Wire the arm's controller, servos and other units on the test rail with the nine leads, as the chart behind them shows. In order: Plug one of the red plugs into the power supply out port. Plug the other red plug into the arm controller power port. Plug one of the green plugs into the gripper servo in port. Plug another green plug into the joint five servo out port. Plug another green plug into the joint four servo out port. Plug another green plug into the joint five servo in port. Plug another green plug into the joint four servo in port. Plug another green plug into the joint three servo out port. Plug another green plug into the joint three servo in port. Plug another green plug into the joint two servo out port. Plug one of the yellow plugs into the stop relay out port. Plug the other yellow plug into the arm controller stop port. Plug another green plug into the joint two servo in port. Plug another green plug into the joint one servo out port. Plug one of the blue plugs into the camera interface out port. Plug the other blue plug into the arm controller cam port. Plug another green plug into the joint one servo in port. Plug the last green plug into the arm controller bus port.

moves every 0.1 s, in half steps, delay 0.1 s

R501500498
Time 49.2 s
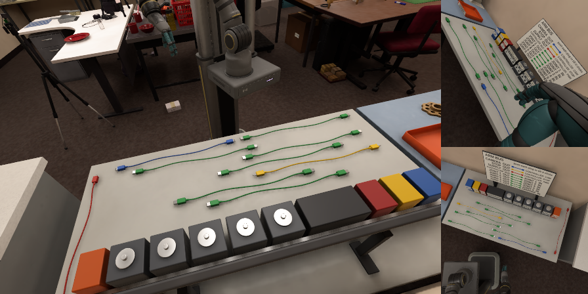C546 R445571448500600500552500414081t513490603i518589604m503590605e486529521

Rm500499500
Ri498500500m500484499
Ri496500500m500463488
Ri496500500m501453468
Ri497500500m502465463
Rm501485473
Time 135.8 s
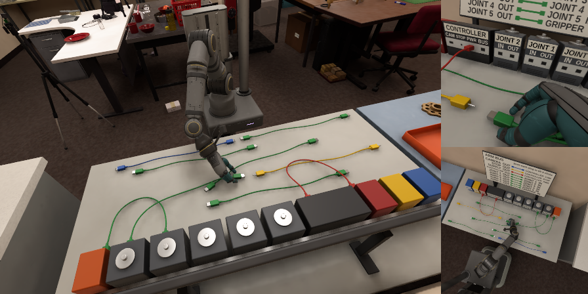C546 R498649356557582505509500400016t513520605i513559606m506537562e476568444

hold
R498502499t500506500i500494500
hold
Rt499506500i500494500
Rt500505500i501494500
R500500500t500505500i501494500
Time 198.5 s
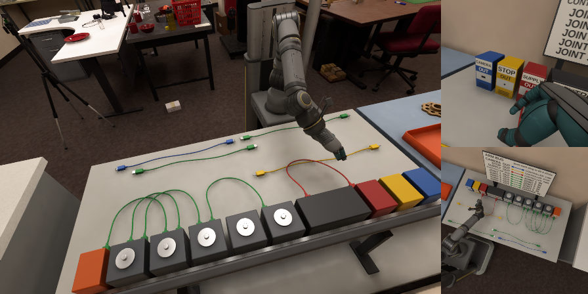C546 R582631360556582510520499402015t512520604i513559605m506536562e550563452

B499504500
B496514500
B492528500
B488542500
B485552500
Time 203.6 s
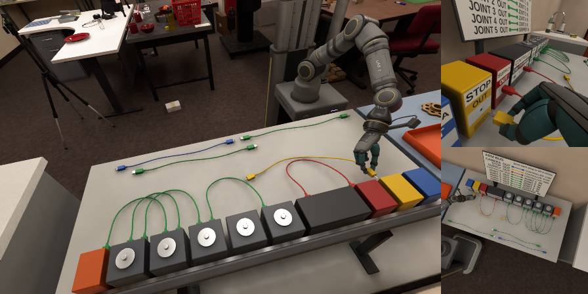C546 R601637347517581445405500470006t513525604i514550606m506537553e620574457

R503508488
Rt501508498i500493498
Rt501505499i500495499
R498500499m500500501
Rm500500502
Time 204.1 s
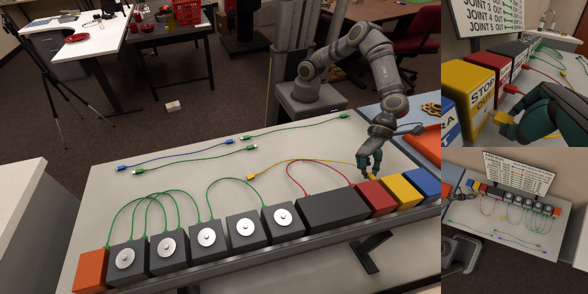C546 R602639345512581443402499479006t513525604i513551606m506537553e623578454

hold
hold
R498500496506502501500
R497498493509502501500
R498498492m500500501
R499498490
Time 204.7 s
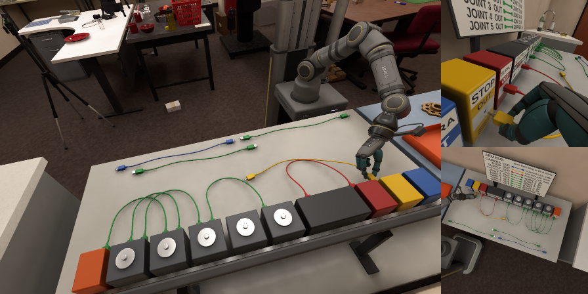C546 R601639344511583445402499479006t513525605i513551606m506537555e622579452

R501500491
R501500491
R501500491
R500498493
hold
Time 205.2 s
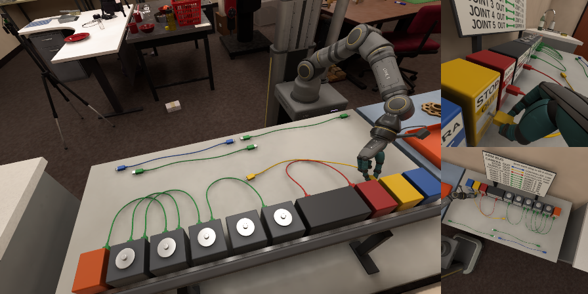C546 R602639342511584446402500479006t513525605i513551606m506537556e622580451

Rt501506498i501494498
R499500497t502508498i501493498
Ri501492497m500500499
Rt502509497i501491497m500500498
Rt502512496i502488496
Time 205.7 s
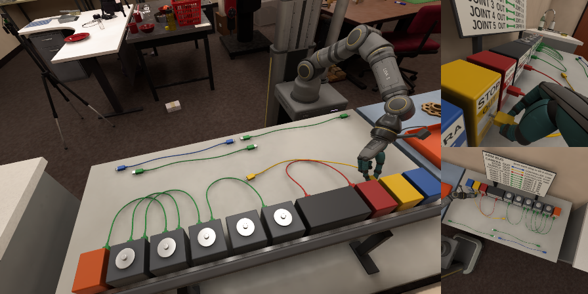C546 R602639342511584446402500479006t513525604i513551606m506537556e622581450

R501500498t503522492i504479491
Rt505533484i507468482
R503500495500502500500t506534482i508466480
R505500491500504500500t506534482i508465479
R506500487500506500500m500500499
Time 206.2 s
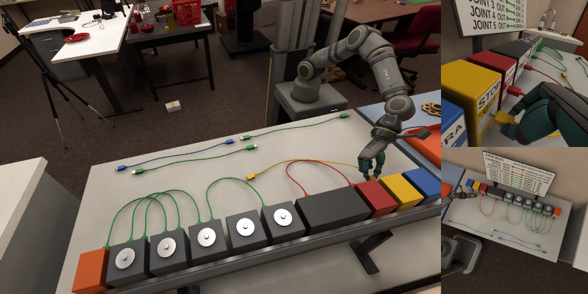C546 R602639342511584446402500480004t512527604i513550606m506537554e622581450

R507502485
R509502485500506500500
R509502485500506500500
R510502483
R511502481498502499500
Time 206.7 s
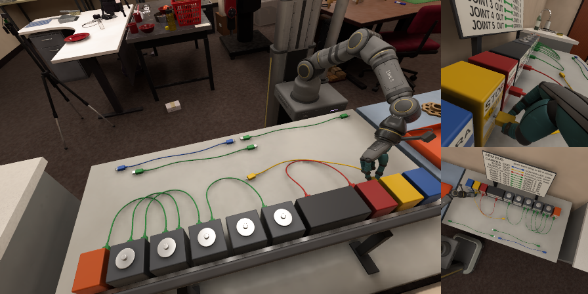C546 R602639340508584446401499484003t511528603i513551606m506537553e622584448

R510504480
R511504478498500499500
R509502482
hold
Rt507532483i508464477
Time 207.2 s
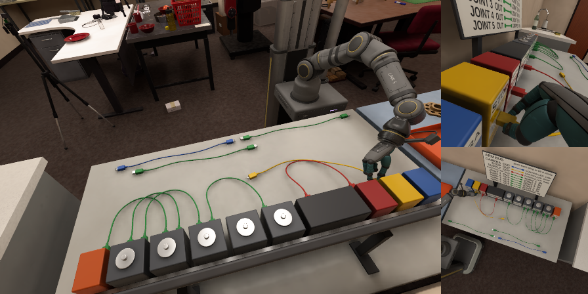C546 R603639338507584446401499486003t510529603i513551606m506537553e623586446

hold
hold
hold
R500500496t506520492i505476489
R496496502t501504499i501496499
R495484516503492499500t500499500i500501500
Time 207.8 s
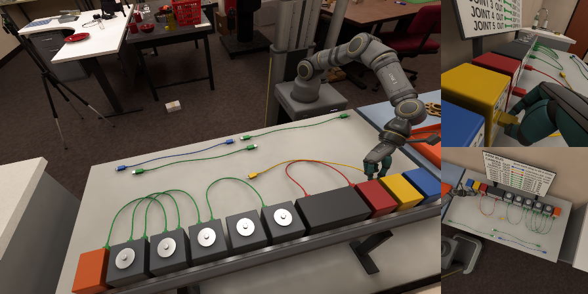C546 R603639338507584446401500486003t507529603i513551606m506537553e623586446

R496470526508486502500t500499500i500501500
R501464536518468504500t500498500i500501500
R511466540528450508500t500498500i500501500
R518476539535438512500t502493500i500506499m500500503
R526480537536432517500t503494501
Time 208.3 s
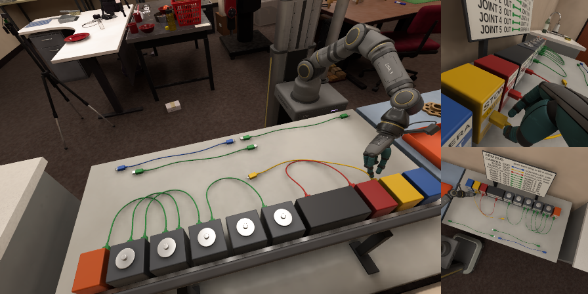C546 R604634343513588454404499471007t507527603i513554606m506537553e619578451

R532486536536432522500t504495501i500503499m500498504
R536488536534432525500m499499506
R539492536531432526500m499500505
R542496535529430529500t501499500m500501504
R543498533525430532500m500500502
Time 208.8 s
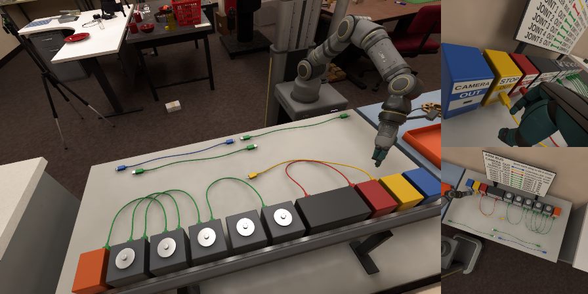C546 R611631352513598485430499429015t512520604i513559605m505536560e613572457

R545500534523430535500
R545500534518432537500m500500501
R544500536514432539500
R545500537508432540500
R545500537505432541500
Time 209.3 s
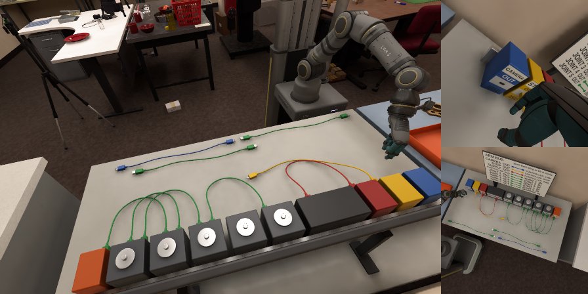C546 R618631359493600501469499405015t512520604i513559605m505536562e611569461

R547500538503432542500
R546502540498432541500
R545502542494430541500
R540502541491434537500
R529500529492454525500
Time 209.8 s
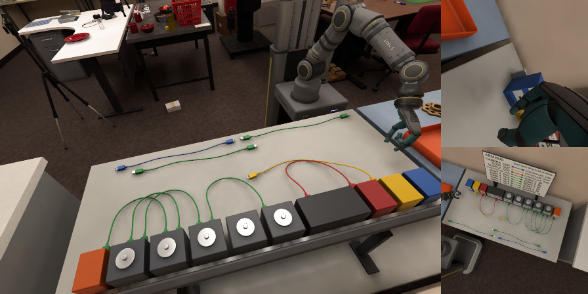C546 R627631367464593492519499402015t512520604i513559605m505536562e611565468

hold
hold
hold
hold
B500498500
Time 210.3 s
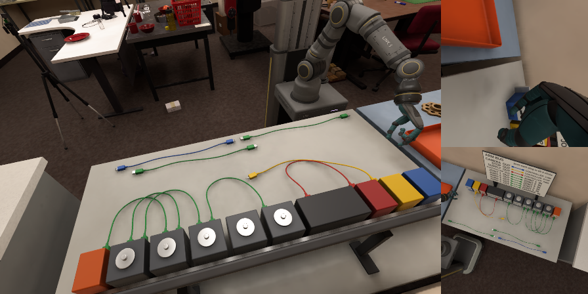C546 R632631371455586477543499410015t512520604i513559605m505536562e610563472

B499492500
B498483500
R496500500 B498474500
B498465501
B497457501
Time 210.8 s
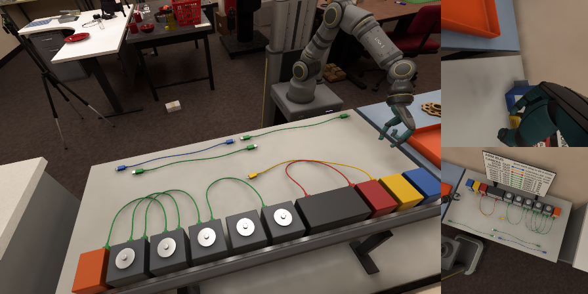C546 R625631371455586478543499410015t512520604i513559605m505536562e603563472

B496450501
B495444500
B495438501
B494434501
B494430501
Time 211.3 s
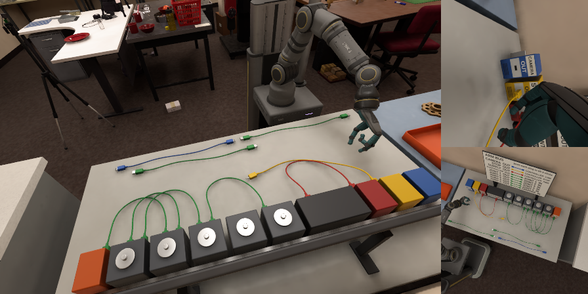C546 R599631368455586478543499410015t512520604i513559605m505536562e577563469

B494428501
B494427501
B494428501
B495429501
B495431501
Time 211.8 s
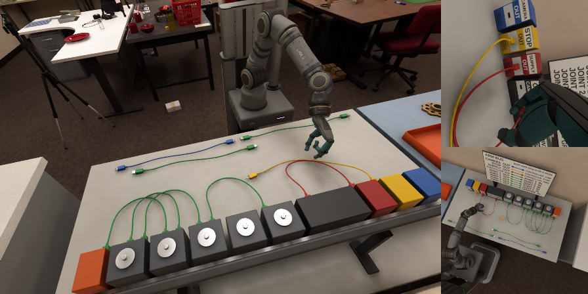C546 R559631363455587477543499410015t512520604i513559605m505536562e540563464

B495435500
B495441500
B496447501
B496453501
B497461501
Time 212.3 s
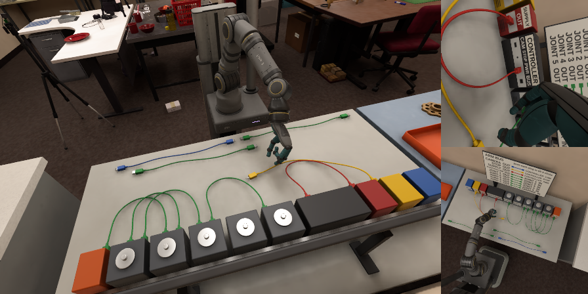C546 R528631359455587477544499410015t512520604i513559605m505536562e507563460

B497469500
B498478500
B499487500
hold
hold
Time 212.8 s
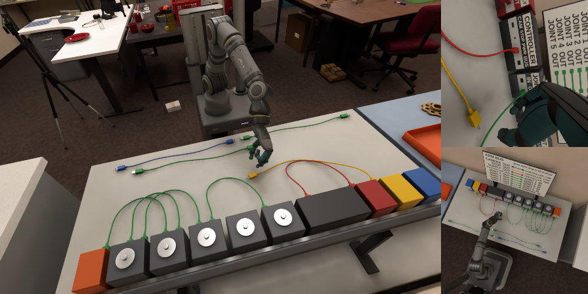C546 R515631358455587477544499410015t512520604i513559605m505536562e493563458

hold
hold
hold
R498524499500502500500
R499550497500504500500
R499576497502506501500
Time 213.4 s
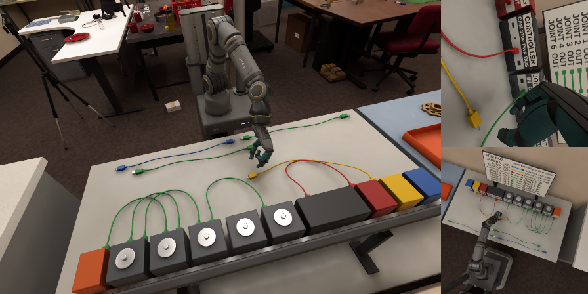C546 R516632358455587477544499410015t512520604i513559605m505536562e493563458

R499582497
R499574497500504500500
R498558499
R500536500
hold
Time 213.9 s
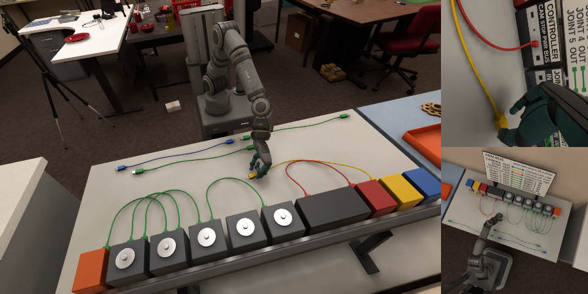C546 R516647357454586479540499409015t512520604i513559605m505536562e498567453

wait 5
R498498499
hold
hold
R498500499
hold
hold
R497502501t501504500i500496500
R497504501
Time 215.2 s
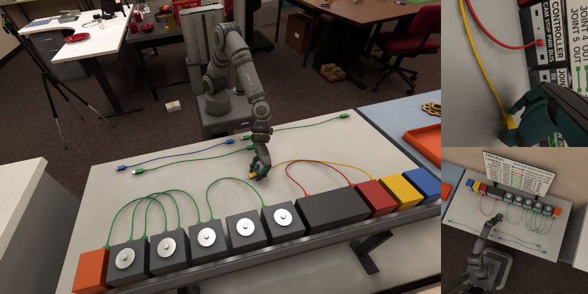C546 R516649357454586479540499409015t512520604i513559605m505536562e499567452

Ri500495500
Rt500503500i500495500
Rt500504500i500495500
R500500500i501495500
R500484500502496501500t501503500i501494500
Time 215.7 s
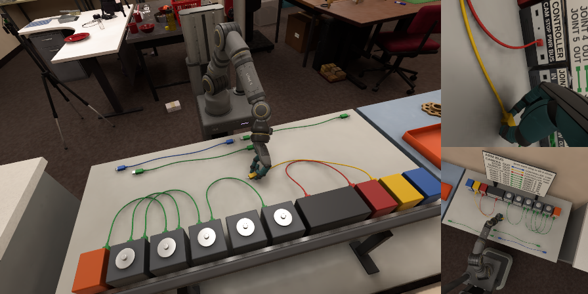C546 R515649357454586479541499409008t512525604i513553606m505536562e499567452

R499464502502488501500t501500500i500497499
R501440503501468498500t501504499i501495498m500500499
R506426506501448498500t500506499i501494498m500500497
R516420508500434500500i501496499
R531424510499428502500t500506498i500495498m500500497
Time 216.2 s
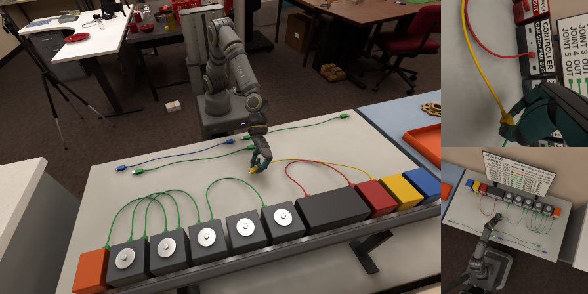C546 R516640358459587471558500418006t513525604i513551605m505537560e493564456

R545442511499426502500t501507498i501494498m500500497
R550464510498430499500t501508498i501492498
R539480505498450499500i501491498m500500497
R522492502499472497500t500509497i501490497
Ri501491497m500500497
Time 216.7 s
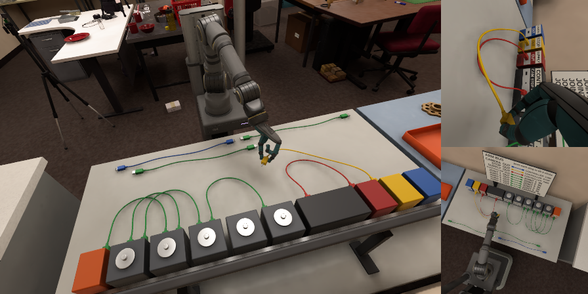C546 R525631359476586455588500452006t513526604i513551606m506537556e483562459

Rt500505498i501495498
R500500500t500504499i500497499m500501499
Ri501496499m500500501
B503502500
B513510500
